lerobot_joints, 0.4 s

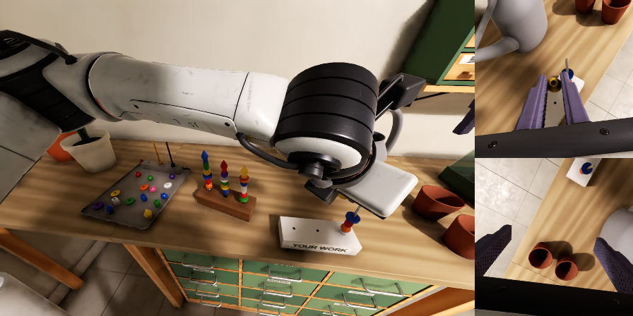R joints 155 55 -125 84 -58 115 -85, 392 -387 327, 0 0 -100, 94 34 0, 128. L joints 113 6 -87 110 -106 65 66, 395 -179 212, 46 -53 -71, -76 -65 0, 21. Torso joints 307. Base. Head 6 35. Camera 158 9 443, 81 9 -57, 10 -99 0
{"right_j1.pos": 155.0, "right_j2.pos": 54.5, "right_j3.pos": -125.0, "right_j4.pos": 83.8, "right_j5.pos": -58.0, "right_j6.pos": 114.7, "right_j7.pos": -84.8, "right_grip.pos": 100, "left_j1.pos": 112.8, "left_j2.pos": 5.9, "left_j3.pos": -86.5, "left_j4.pos": 110.4, "left_j5.pos": -106.4, "left_j6.pos": 64.6, "left_j7.pos": 65.6, "left_grip.pos": 16, "t1.pos": 306.5, "forward.pos": 0.0, "left.pos": 0.0, "turn_left.pos": 0.0, "pan.pos": 6.0, "tilt.pos": 35.0}

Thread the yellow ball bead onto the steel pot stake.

{"right_j1.pos": 155.0, "right_j2.pos": 54.6, "right_j3.pos": -125.0, "right_j4.pos": 83.7, "right_j5.pos": -58.0, "right_j6.pos": 114.7, "right_j7.pos": -84.8, "right_grip.pos": 100, "left_j1.pos": 111.5, "left_j2.pos": 1.5, "left_j3.pos": -86.8, "left_j4.pos": 106.7, "left_j5.pos": -107.9, "left_j6.pos": 62.7, "left_j7.pos": 64.1, "left_grip.pos": 0, "t1.pos": 306.5, "forward.pos": -0.1, "left.pos": 0.0, "turn_left.pos": 0.0, "pan.pos": 6.0, "tilt.pos": 35.0}
